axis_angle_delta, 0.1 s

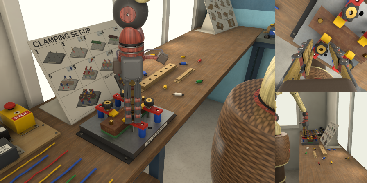R 374 245 98, 0 0 -100, 71 -71 0, 41. Base. Camera 7 630 460, 59 -65 -49, -75 -67 -1

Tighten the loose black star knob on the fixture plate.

position: 0.0 0.0 -0.1; rotation: 0.00 0.00 1.00 26.0; gripper: 2.1
base: 0.0 0.0 0.0
